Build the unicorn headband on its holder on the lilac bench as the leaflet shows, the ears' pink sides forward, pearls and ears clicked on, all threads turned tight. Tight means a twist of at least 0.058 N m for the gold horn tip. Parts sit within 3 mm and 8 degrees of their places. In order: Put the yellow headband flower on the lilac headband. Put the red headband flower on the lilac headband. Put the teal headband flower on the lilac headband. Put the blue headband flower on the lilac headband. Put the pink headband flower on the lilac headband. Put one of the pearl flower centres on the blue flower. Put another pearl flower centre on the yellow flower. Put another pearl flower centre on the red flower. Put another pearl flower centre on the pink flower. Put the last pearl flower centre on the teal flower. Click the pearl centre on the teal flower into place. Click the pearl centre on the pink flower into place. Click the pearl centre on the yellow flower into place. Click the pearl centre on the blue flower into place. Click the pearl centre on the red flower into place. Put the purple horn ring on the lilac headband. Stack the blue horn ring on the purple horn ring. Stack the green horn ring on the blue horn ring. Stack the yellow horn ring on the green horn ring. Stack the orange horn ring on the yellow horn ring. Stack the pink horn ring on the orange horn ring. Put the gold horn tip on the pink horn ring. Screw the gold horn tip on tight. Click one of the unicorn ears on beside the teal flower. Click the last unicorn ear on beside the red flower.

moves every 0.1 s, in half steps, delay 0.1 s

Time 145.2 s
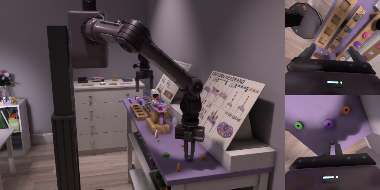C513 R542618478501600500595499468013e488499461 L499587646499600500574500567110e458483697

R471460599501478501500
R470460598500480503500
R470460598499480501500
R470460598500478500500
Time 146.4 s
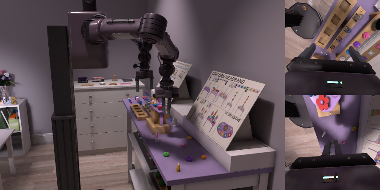C513 R525592543500600500599500516013e506492478 L499587646499600500574500567110e458483697

R470462592500480500500
R475470574501484501500e529476574
R482478552501488501500e519466556
R490488525e509480530
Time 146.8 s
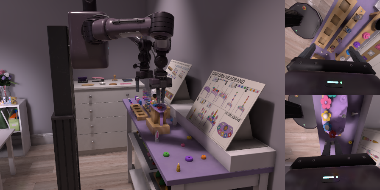C513 R519584563500600500595500531013e514488495 L499587646499600500574500567110e458483697

hold
hold
hold
R499498499
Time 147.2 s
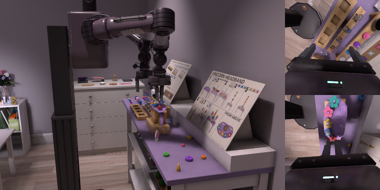C513 R518583566500600500594500533013e515486498 L499587646499600500574500567110e458483697

hold
R499506499
R499520499
R499524499
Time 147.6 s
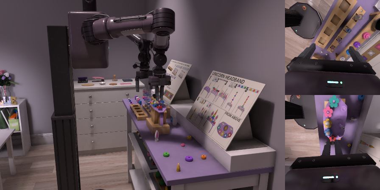C513 R518583566500600500594500533013e516486498 L499587646499600500574500567110e458483697

R499520499
R499516499
R497514497
R497512497
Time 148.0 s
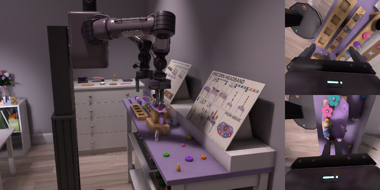C513 R519588566500600500594500533013e516489499 L499587646499600500574500567110e458483697

R499508499
R497504500500500500510
R497500500500500500507
hold
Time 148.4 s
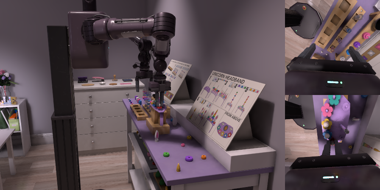C513 R519590566500600500594500533013e516490499 L499587646499600500574500567110e458483697

hold
hold
R499498499
hold
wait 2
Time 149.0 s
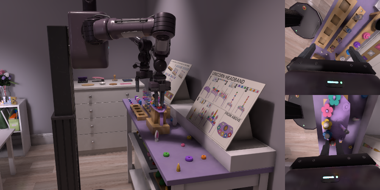C513 R518590566500600500594500533020e516490499 L499587646499600500574500567110e458483697

hold
R499500496
hold
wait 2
R499476499 L493498520
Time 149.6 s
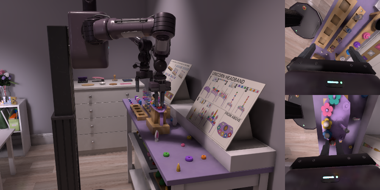C513 R519590566500600500594500533020e516490499 L499587646499600500574500567110e458483697

R499452499500500500506 L487498545499502499500
R497426500e493448495 L481498569e433518531
R494410503e489426499 L478498583
R491414517e489424515 L480498576
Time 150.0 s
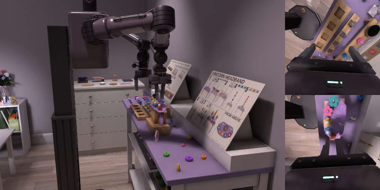C513 R519578566500600500594500533025e515484498 L497587658500600499575501567110e448485702

R489432535500502500500e496440537 L485498555
R486462562500506500500 L493498528
R481490583500508500500
R477512591500508500500
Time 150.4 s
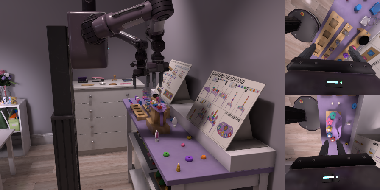C513 R516566577500600500595500530026e514471505 L494586668500600499575501567110e437487705

R476522592500508500500
R475526591500508500500
R475530588501508499500
R478548577501506499500
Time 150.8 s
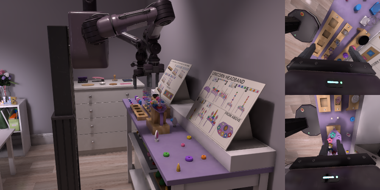C513 R512570595500600499597501525026e517475527 L494587668500600499575501567110e438487705

R485568560501506499500
R491584538
R495592518
R497596506
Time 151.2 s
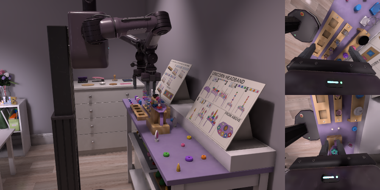C513 R508588610500600499598500521026e516485543 L494587668500600499575501567110e438487705

R497598500
R497598497 L497498497
R497592497
R499574499
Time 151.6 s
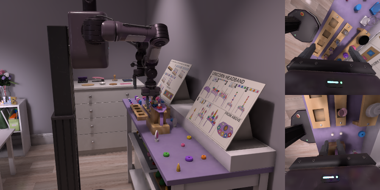C513 R508610610500600499598500521026e515498548 L494586668500600499575500567110e438487705

R500554497
R499528496
hold
hold
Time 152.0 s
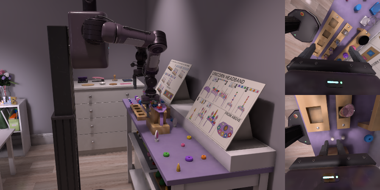C513 R508620610500600500598500521026e513506551 L494587668500600499575501567110e438487705

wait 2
R499498499
L499498496
L500498494
hold
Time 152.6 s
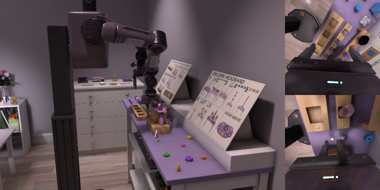C513 R508620610500600500598500521026e513506551 L494586668500600499575501567110e438487705

hold
hold
R499516499e496526496
R497532497e492544497
R497538497e489540502
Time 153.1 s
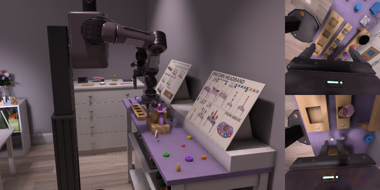C513 R508621611501600500598499521026e513508550 L494587668500600499575501567110e438487705

R499534499e487536504
R497522497
L497498497
hold
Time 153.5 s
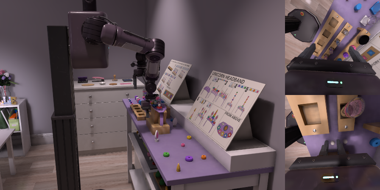C513 R508628610500600500598500521026e511515550 L494586668500600499575501567110e438487705

R499498499500500500474
hold
hold
R497498497
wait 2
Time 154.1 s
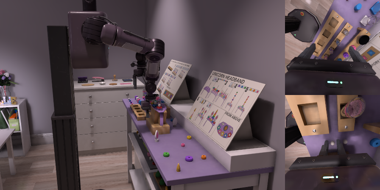C513 R508628610500600500598500521026e510515550 L494586667500600499575501567110e438487705

hold
hold
hold
hold
hold
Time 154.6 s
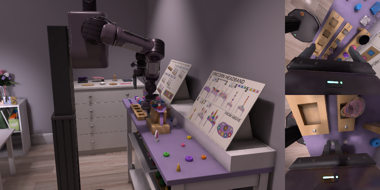C513 R508628610500600500598500521012e510515550 L494586667500600499575501567110e438487705

hold
R499478499
R499454499
R500430497
R499414496
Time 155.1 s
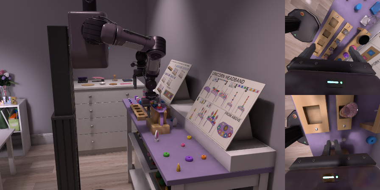C513 R508622610500600500598500521012e512512549 L494586667500600499575501567110e438487705

R499406496
R497404497
R498404491500502500500
R499408482500506500500e511438476
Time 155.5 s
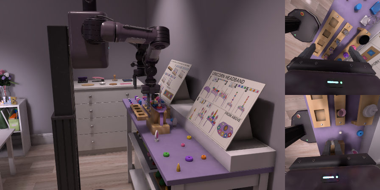C513 R508601610501600500598499520012e516501545 L494586667500600499575501567110e438487705

R502420458499512501500e510434461 Le503500500
R503436435499520501500e513446440
R505456420500524500500e509450430
R505470417500524500500e505460428
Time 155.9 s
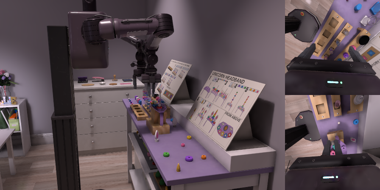C513 R509584600501600500600499509012e518488535 L494586668500600499575501567110e438486705

R503484432500520500500e501482442
R501490453500514500500
R500494476499508501500
R500498492
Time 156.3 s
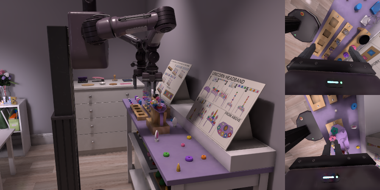C513 R510581587500600500600500495012e519482521 L494586667500600499575501567110e438487705

hold
hold
hold
hold
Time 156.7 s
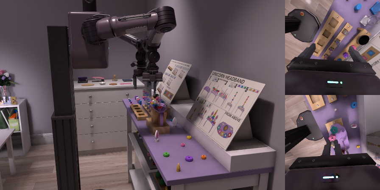C513 R510581587500600500600500495012e519482520 L494586668500600499575501567110e438487705

hold
R499498496
hold
R497500497
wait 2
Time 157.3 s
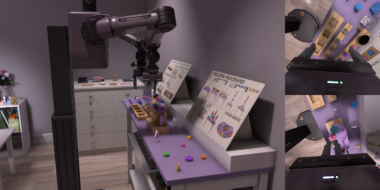C513 R510581586500600500600500495012e519482520 L494586667500600499575501567110e438487705

R499512499
R499524499
R499522499
R497516500
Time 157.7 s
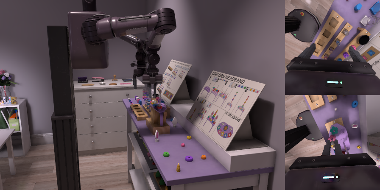C513 R510585586500600499600500495012e519484521 L494586667500600499575501567110e438487705

R499514499
R497514497
R497510497
R497506497501500499510
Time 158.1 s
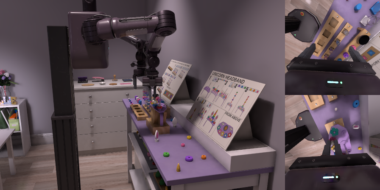C513 R510588587500600500600500495012e519486521 L494586667500600499575501567110e438487705

R497502497500500500508
R500500497500500500500
hold
hold
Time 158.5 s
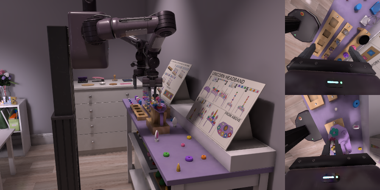C513 R510589587500600500600500495022e519486521 L494586667500600499575501567110e438487705

R497498497
hold
hold
hold
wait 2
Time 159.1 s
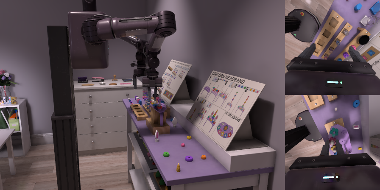C513 R510589587500600500600500495020e519486521 L494586667500600499575501567110e438487705

R499500499
hold
R497498500
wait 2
R499480496
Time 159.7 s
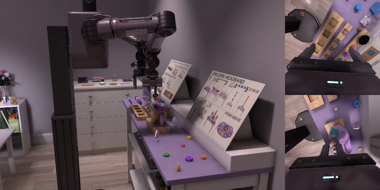C513 R510589587500600500600500495020e519486522 L494586667500600499575501567110e438487705

R499462499500500500506
R502468511500508500500
R507484526500516500500
R512500540500524500500
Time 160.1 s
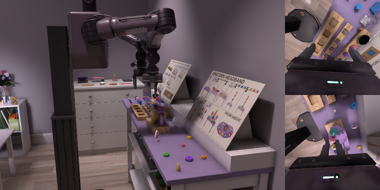C513 R511583589500600500600500491020e519484522 L494586667500600499575500567110e438487705

R516510556500530500500
R518514562500534500500
R517518560500534500500
R517532557501534499500
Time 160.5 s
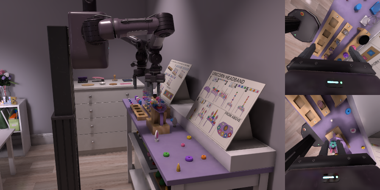C513 R515585602500600499595500468026e519487532 L494587668500600499575501567110e438487705

R515550552501532499500
R510570537501522499500
R506588522501512499500
R502596509501506499500
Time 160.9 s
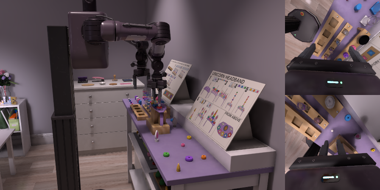C513 R518596611500600499587500450026e516496544 L494586668500600499575501567110e438487705

R500592500
R500576497
R499554499
R497526497
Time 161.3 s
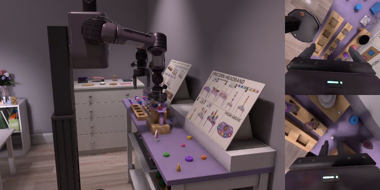C513 R518617613500600500585500448026e513508550 L494586667500600499575501567110e438487705

R497506497
hold
hold
R499514499
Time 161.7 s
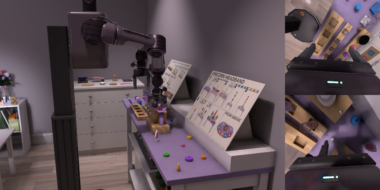C513 R518620613500600500585500448026e512510550 L494586667500600499575501567110e438487705

R499532499
R497538497
R499534496
R497520497
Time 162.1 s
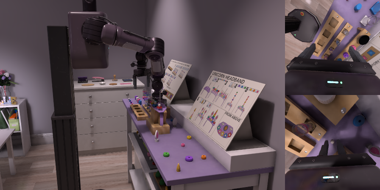C513 R518627613500600500585500448026e510514552 L494586668500600499575501567110e438487705

hold
hold
R500498497500500500474
hold
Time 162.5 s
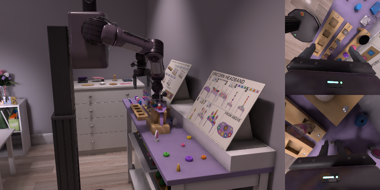C513 R518628613500600500585500448026e509516552 L494586667500600499575501567110e438487705

hold
hold
R497498497
hold
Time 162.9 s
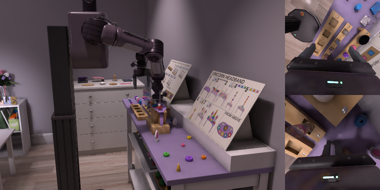C513 R518628613500600500585500448013e509516553 L494586667500600499575501567110e438487705

hold
hold
R499478499
R497452497
R499428496e518452487
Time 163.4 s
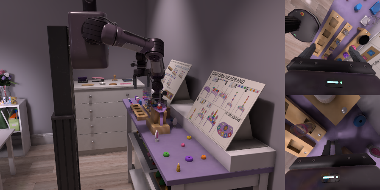C513 R518625613500600500585500448013e510515552 L494586667500600499575501567110e438487705

R497410497
R497402497
R496402493
R491406476500502500500
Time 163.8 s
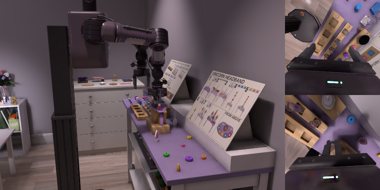C513 R518605613500600500585500448013e514503548 L494586667500600499575501567110e438486705

R486414456
R482426438499502501500e515452440 Le503500500
R479440430499504501500e510442442
R477458437e505452449
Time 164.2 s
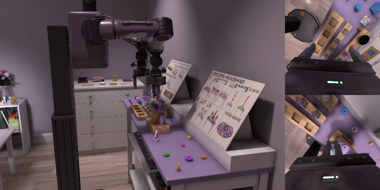C513 R515588602500600500585500447013e518491536 L494586667500600499575501567110e438486705

R481474452e503476459
R490488474e501492483
R498496491500502500500
hold
